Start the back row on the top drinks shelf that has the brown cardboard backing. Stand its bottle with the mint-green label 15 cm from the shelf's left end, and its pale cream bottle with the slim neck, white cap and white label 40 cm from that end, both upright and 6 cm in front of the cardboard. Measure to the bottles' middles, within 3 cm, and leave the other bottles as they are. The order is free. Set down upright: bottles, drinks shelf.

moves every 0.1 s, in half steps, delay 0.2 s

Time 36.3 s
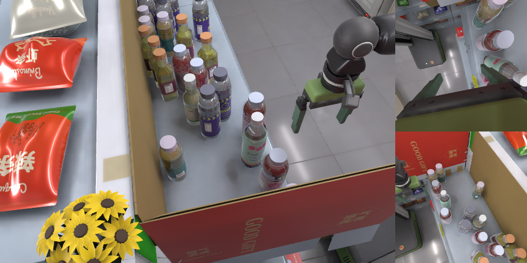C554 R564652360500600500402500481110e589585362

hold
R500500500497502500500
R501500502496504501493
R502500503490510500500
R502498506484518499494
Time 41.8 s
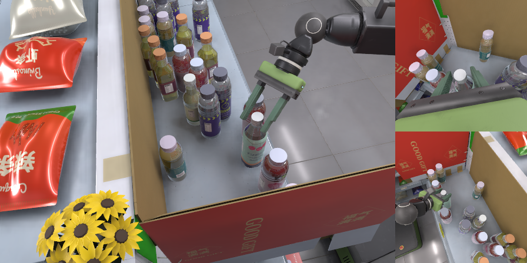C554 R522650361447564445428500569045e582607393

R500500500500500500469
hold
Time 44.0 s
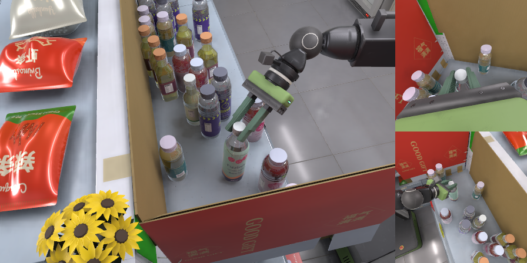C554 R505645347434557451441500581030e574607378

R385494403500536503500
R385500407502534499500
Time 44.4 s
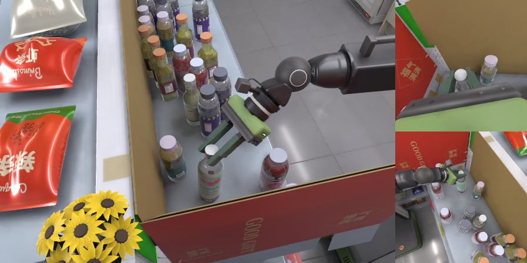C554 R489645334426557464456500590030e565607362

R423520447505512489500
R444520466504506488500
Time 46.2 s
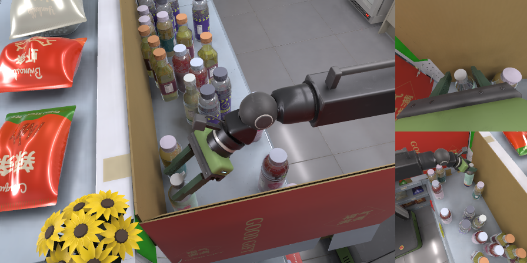C554 R471650321428564474466500594058e545607343

R548462571494496519500
R550458602492492520500
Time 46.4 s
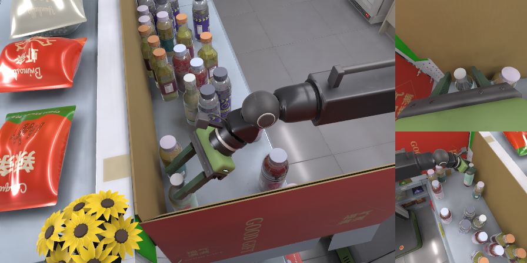C554 R472649322427563474466500594058e546607344

R542462625493490517500
R531470640493488515500
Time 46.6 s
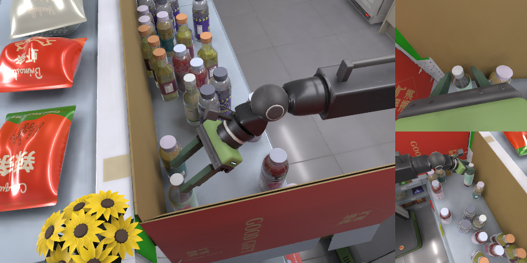C554 R476646326424559472465500594058e552607348

R520478645495488511500
R512484648496488508500
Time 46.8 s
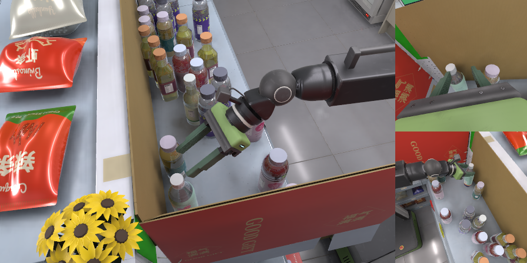C554 R480643335422555469463500593058e557607358

R506488650498486504500
R501494651500486503500
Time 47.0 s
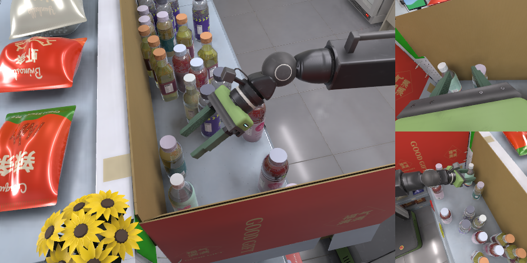C554 R482641349422551465459500591058e560607375

R498498653501486502500
R495500653500486500500
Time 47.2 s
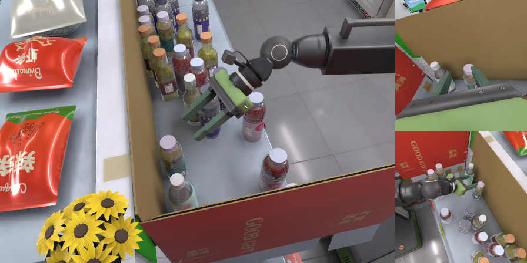C554 R482640357422550462457500590058e560607380

R495504653502486499500
R495506653500486497500
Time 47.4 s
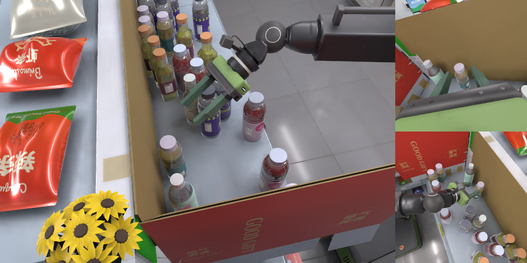C554 R482640372424550459452500588058e558607398

R495510646502488496500
R497510634504488495500
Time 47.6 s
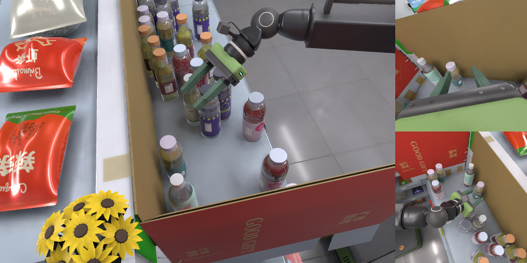C554 R482640381425550456450500586058e557607404

R500510610504490495500
R503510584
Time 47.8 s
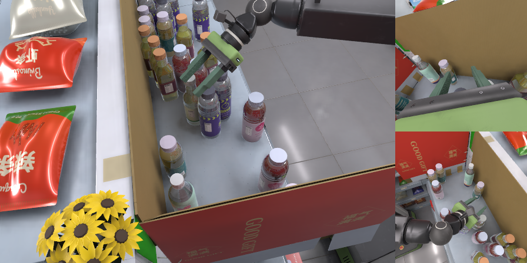C554 R482641392427551454447500585058e554607416

R504506554
R504504529502498499500
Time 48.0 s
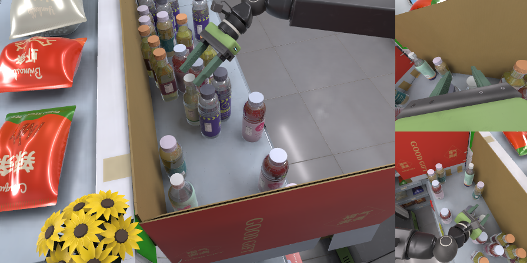C554 R481641402429552452444500583058e552607425

hold
hold
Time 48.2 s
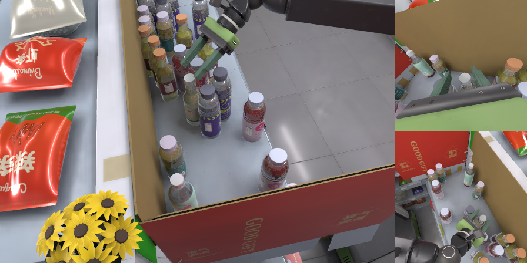C554 R482642408430553452443500582058e552607431

hold
hold
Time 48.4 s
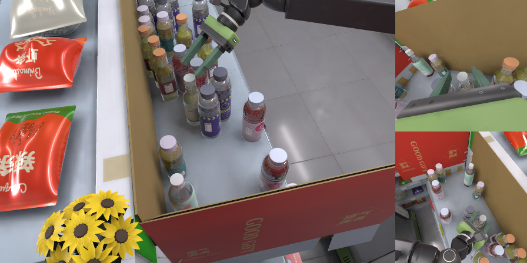C554 R482642408431553451443500582058e552607432

R496506498502500496500
R492516496504500492500
R489530491510500486500
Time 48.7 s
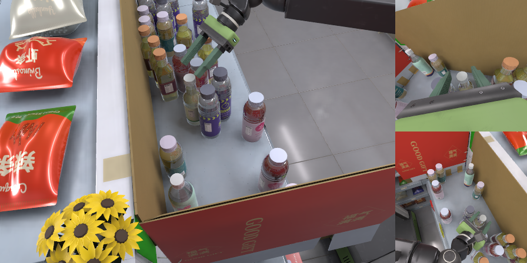C554 R482642409431553451442500582058e551607432

R485544489513500481500
R482552486517500478500
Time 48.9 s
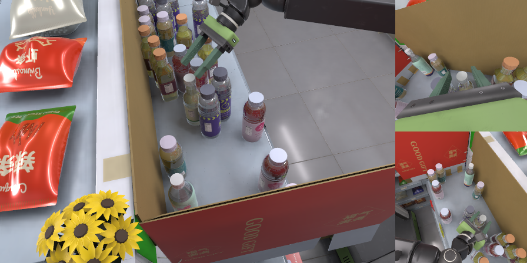C554 R481644408432555452442500582058e550607431

R481552487517500476500
R485544489515500480500
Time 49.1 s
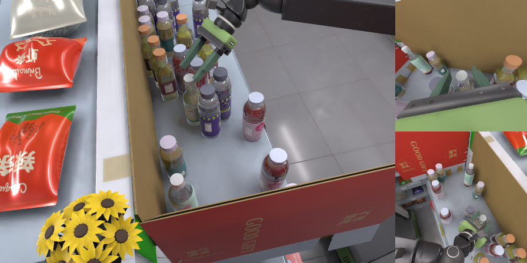C554 R480647407435560454442500582058e546607429

R489532491511500485500
R495520496
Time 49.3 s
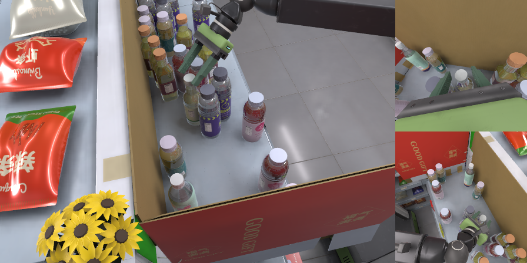C554 R479651406439566457442500582058e542607426

hold
hold
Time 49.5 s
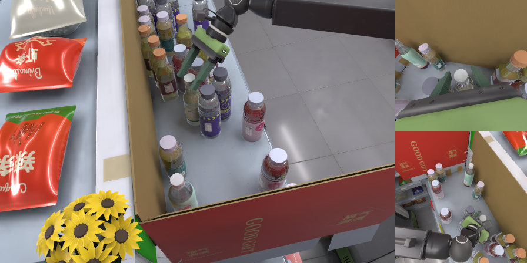C554 R478653405441569458442500582058e541607425

R500502500502500499460
R500500500500500500460
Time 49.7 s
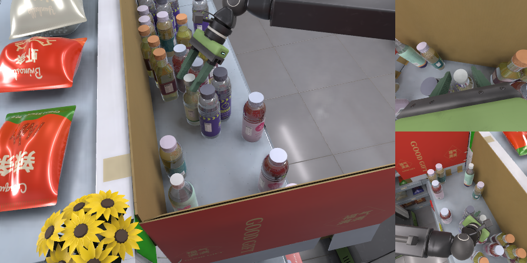C554 R478654405442571459442500582058e540607425

R498500501500500500460
R498500501500500500460
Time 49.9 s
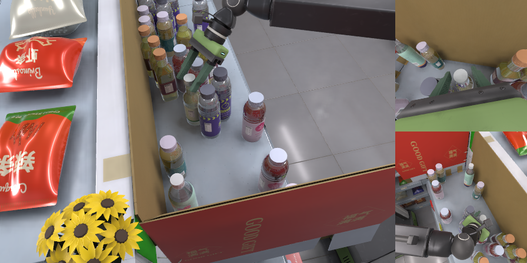C554 R478654405442571460442500582058e540607424

R498500501500500500490
R500500500500500500490
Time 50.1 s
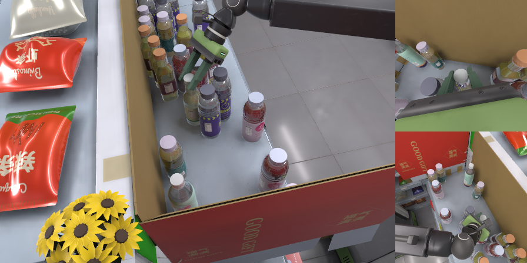C554 R478654405442571460442500582035e540607424

R500500500500500500490
R500496500498500501500
R498492501496500505500
R497482500494500509500
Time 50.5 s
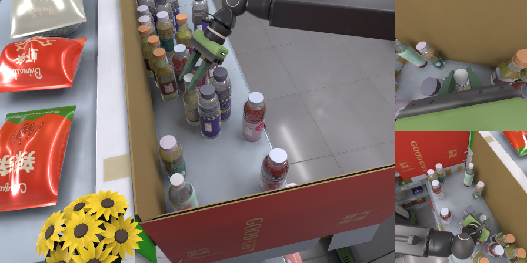C554 R478654405443571459442500582034e540607424

R499476498492500513500
R499472498492500513500
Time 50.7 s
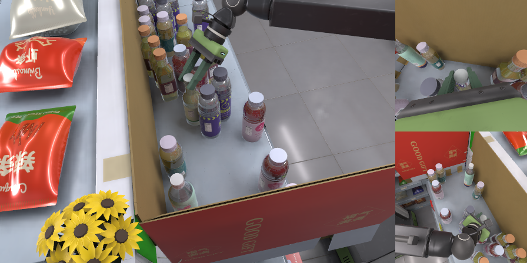C554 R477654405442570459442500582034e540607425

R500474500491500511500
R500478500
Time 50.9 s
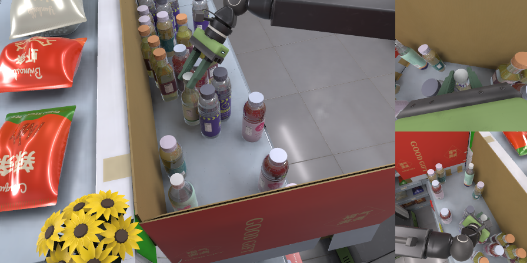C554 R477652405440567458442500582034e541607425

hold
hold
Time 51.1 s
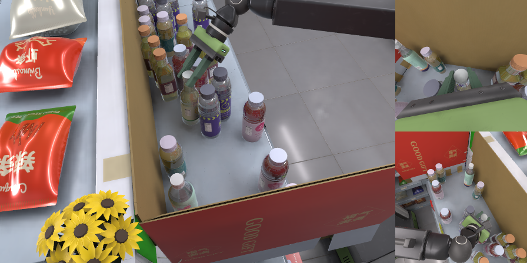C554 R477650405437564456442500582034e543607426

hold
hold
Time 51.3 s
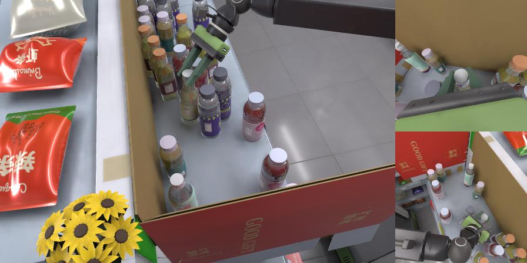C554 R477649405437563455442500582034e543607426

R496496498500504500500
R490496493500510500500
R475496479500518500500
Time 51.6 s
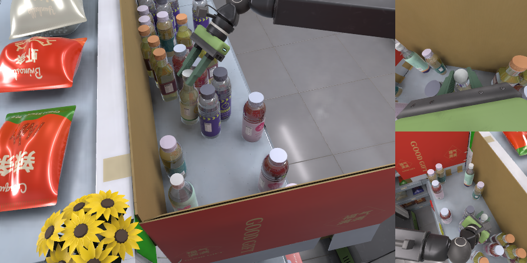C554 R477649405437563455442500582034e543607426

R465498464500528503500
R458498444500538503500
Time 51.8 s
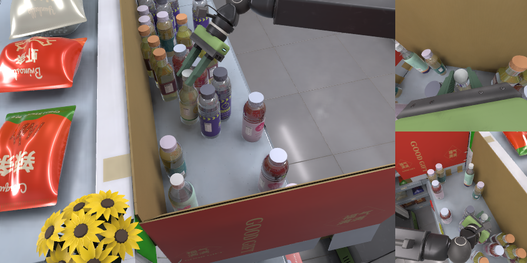C554 R476649405436563456444500583034e543606426

R456500428500544500500
R458504420500546497500
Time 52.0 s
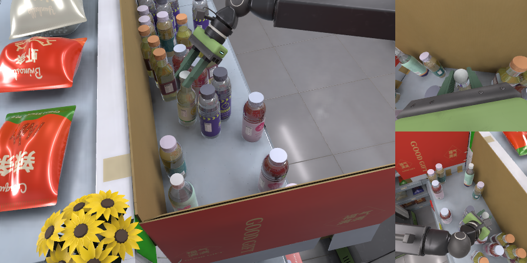C554 R473649402433563462451500587034e542607418

R458508420503542493500
R455516429503530490500
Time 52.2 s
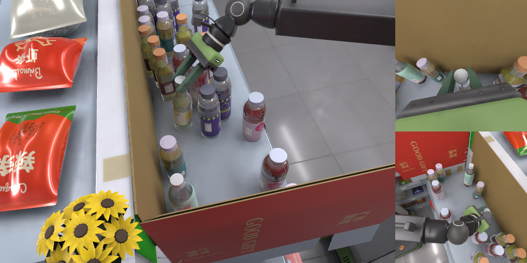C554 R470649396429564470461500592034e541606407

R455522444504518488500
R461522462504508488500
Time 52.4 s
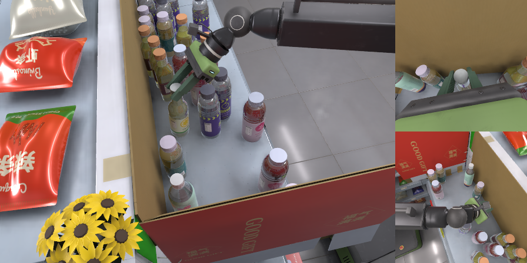C554 R466650390427565479472500596034e539606397

R473520475502502489500
R485512489
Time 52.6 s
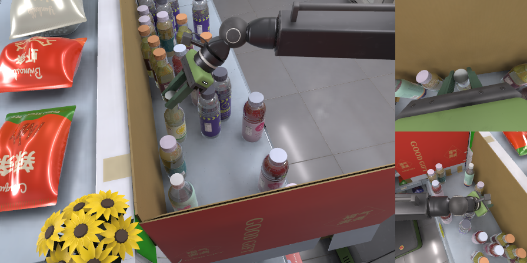C554 R463652385429568483477500597034e534606392

hold
hold
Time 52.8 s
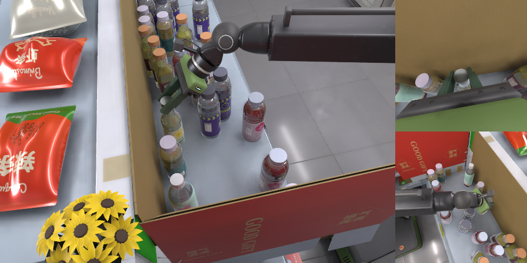C554 R460654384431570484477500597034e531606391

R500500500500500500500
hold
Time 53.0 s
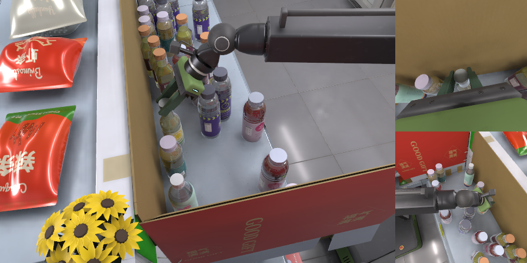C554 R460654383432571484477500597034e530606391

hold
R500502500500500500524
hold
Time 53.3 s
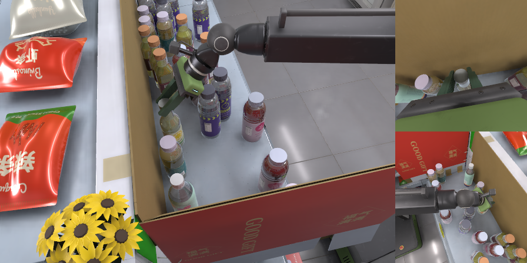C554 R460654383432571484477500597034e530606391

hold
hold
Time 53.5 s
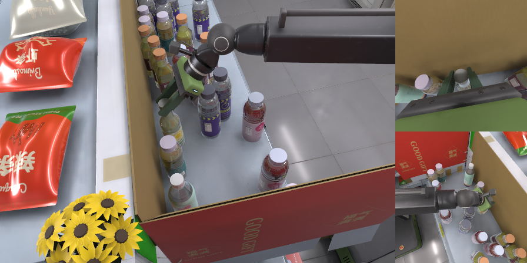C554 R460654383432571484477500597048e530607391

R501498502500500500507
R507492503500500503500
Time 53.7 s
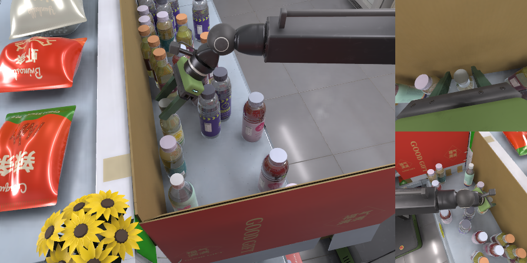C554 R460654383432571484477500597058e530607391

R513484505499500508523
R529466506496500518500
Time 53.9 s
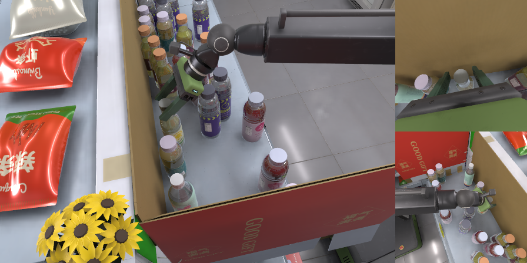C554 R460654383432571484477500597065e531607391

R547450511494500529531
R573430517492500537500
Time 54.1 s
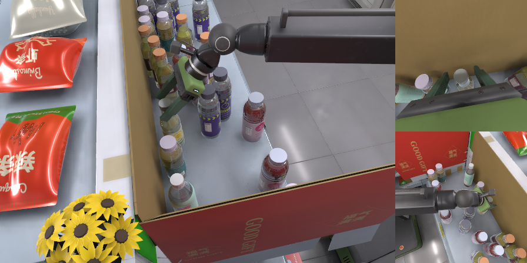C554 R460654383431570484477500597079e532606391

R592418523491500543500
R602418526490500541500
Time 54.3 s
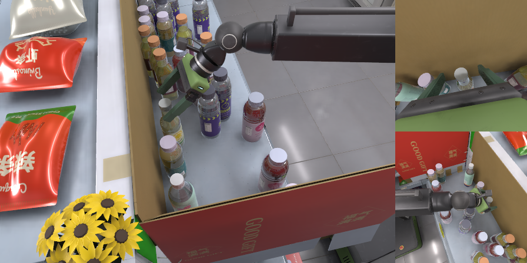C554 R463651384427566483477500597102e537606392

R599426526491500536500
R581446521494500526500
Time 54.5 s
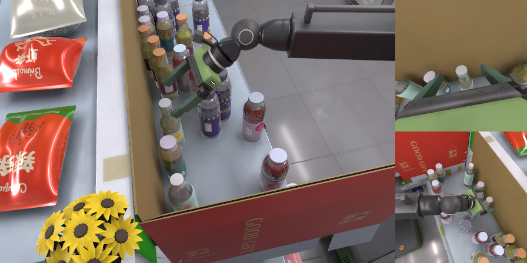C554 R471643386419555481477500597110e554606395

R559462514496500518500
R535478507
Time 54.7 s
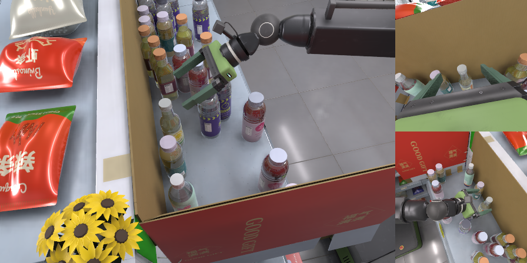C554 R479638388414547480477500597110e563607397

hold
hold
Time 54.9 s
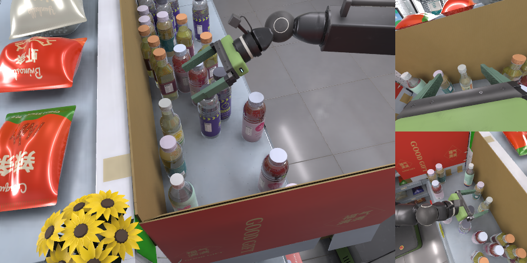C554 R484635389412542479477500597110e568607398

hold
R501498502
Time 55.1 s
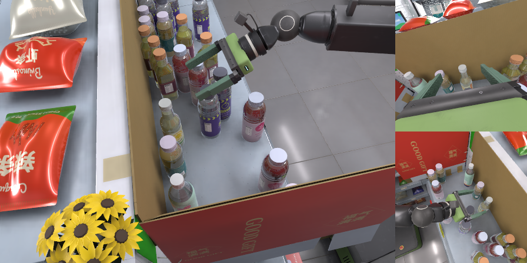C554 R485634389411541479477500597110e569607398

hold
hold
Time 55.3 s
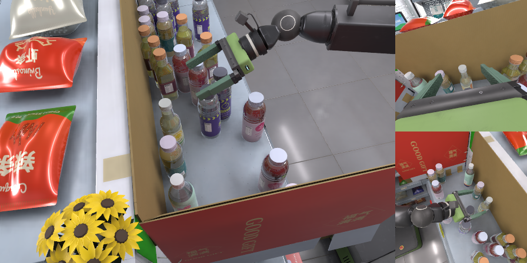C554 R485634389411541479477500597110e569607398

hold
hold
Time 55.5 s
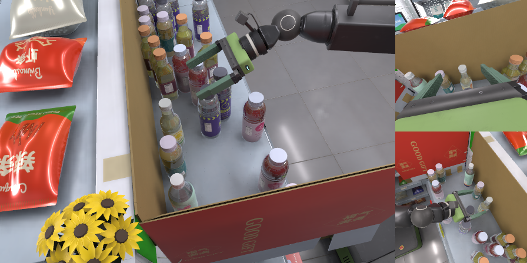C554 R485634389411541479477500597110e569607398

hold
hold
